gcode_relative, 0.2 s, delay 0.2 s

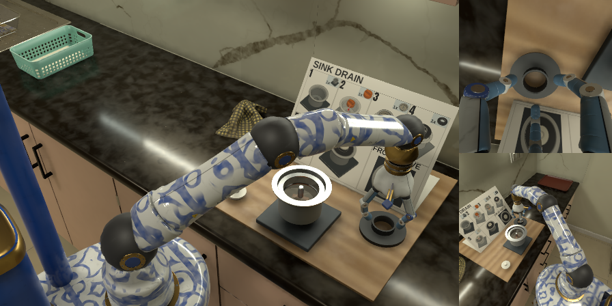R 634 -198 70, 0 0 -100, 6 100 0, 68, tips 0 -42 147, 36 21 147, -37 21 147. Base. Camera -161 -618 954, 47 61 -64, 78 -63 -3

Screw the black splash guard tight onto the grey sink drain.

G91 G1 X0.7 Y-0.3 Z-9.8 A0.1 B0.2 C-0.5 S64.6
M100 (thumb) 0.0 3.1 0.0
M100 (index) -3.3 -1.7 0.1
M100 (middle) 3.1 -1.0 0.0
